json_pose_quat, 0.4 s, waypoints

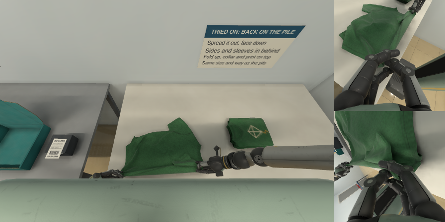R 263 -175 54, 0 68 -73, -15 -73 -67, 0, tips 0 6 140, 23 -14 139, 0 18 152, -23 -14 139. L 211 240 85, 36 -78 -51, -88 -46 9, 0, tips 0 -7 141, 23 13 139, 0 -17 153, -23 13 140. Base. Head 0 57. Camera 122 0 846, 54 0 -84, 0 -100 0
{"right": {"position": [0.263, -0.175, 0.054], "rotation": [0.364, -0.929, 0.068, 0.029], "gripper": 0.000, "thumb": [0.000, 0.006, 0.140], "index": [0.023, -0.014, 0.139], "middle": [0.000, 0.018, 0.152], "ring": [-0.023, -0.014, 0.139]}, "left": {"position": [0.211, 0.240, 0.085], "rotation": [0.288, 0.756, -0.431, 0.401], "gripper": 0.000, "thumb": [0.000, -0.007, 0.141], "index": [0.023, 0.013, 0.139], "middle": [0.000, -0.017, 0.153], "ring": [-0.023, 0.013, 0.140]}, "base": [0.000, 0.000, 0.000], "head": [-0.001, 1.000]}

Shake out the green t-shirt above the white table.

{"right": {"position": [0.258, -0.175, 0.053], "thumb": [0.000, 0.022, 0.128], "middle": [0.000, -0.016, 0.137]}, "left": {"position": [0.181, 0.238, 0.063], "rotation": [0.280, 0.724, -0.481, 0.409], "thumb": [0.000, -0.022, 0.129], "middle": [0.000, 0.016, 0.137], "ring": [-0.023, 0.014, 0.140]}}
